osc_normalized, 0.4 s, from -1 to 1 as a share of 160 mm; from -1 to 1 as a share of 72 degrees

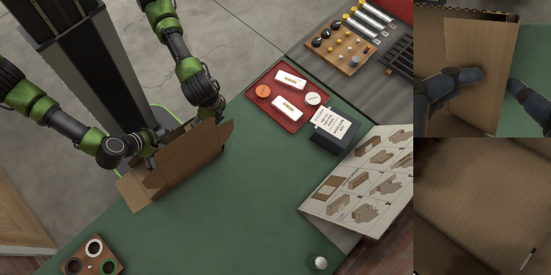R 341 -25 23, 37 33 -87, 50 -86 -11, 126, tips 0 -86 139, 12 84 141, -12 89 138. L 383 112 74, 4 -34 -94, 14 93 -33, 35, tips 0 33 146, 12 -8 139, -12 -29 147. Base. Camera 702 -137 989, -30 24 -92, 69 72 -4

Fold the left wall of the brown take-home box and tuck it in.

[0.001, 0.002, 0.000, 0.000, 0.000, 0.000, -1.00, 0.000, -0.002, 0.008, 0.000, 0.000, 0.000, 0.000, -0.032, 0.016, -0.002, 0.000, 0.009, 0.000, 0.000, 0.000, 0.42, 0.000, -0.006, 0.000, 0.000, -0.098, 0.032, 0.000, 0.000, 0.000, 0.000, 0.000, 0.000]
